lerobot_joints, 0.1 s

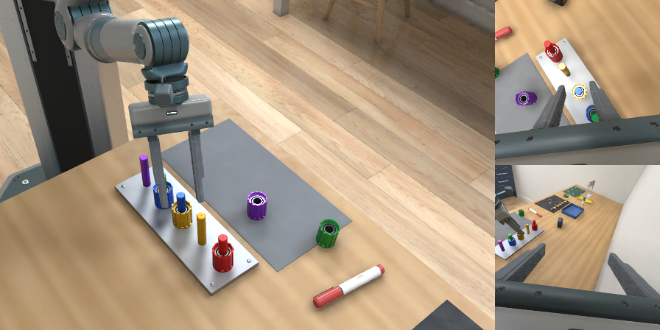R joints 22 -4 -13 117 46 -91 142, 586 66 341, 34 81 -47, 94 -33 12, 128. L joints 0 -11 43 124 1 -93 159, 420 457 76, 40 18 -90, 40 -92 -1, 49. Torso joints 895. Camera 1091 670 839, -71 -11 -70, -17 98 2
{"right_j1.pos": 22.4, "right_j2.pos": -3.6, "right_j3.pos": -12.8, "right_j4.pos": 117.5, "right_j5.pos": 46.4, "right_j6.pos": -90.7, "right_j7.pos": 142.0, "right_grip.pos": 100, "left_j1.pos": 0.5, "left_j2.pos": -10.6, "left_j3.pos": 42.6, "left_j4.pos": 124.1, "left_j5.pos": 0.7, "left_j6.pos": -92.5, "left_j7.pos": 159.0, "left_grip.pos": 38, "t1.pos": 895.0}

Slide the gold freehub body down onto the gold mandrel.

{"right_j1.pos": 22.4, "right_j2.pos": -3.6, "right_j3.pos": -12.8, "right_j4.pos": 117.4, "right_j5.pos": 46.4, "right_j6.pos": -90.6, "right_j7.pos": 142.0, "right_grip.pos": 100, "left_j1.pos": -1.9, "left_j2.pos": -10.2, "left_j3.pos": 41.4, "left_j4.pos": 120.4, "left_j5.pos": 2.2, "left_j6.pos": -87.5, "left_j7.pos": 160.7, "left_grip.pos": 38, "t1.pos": 895.4}
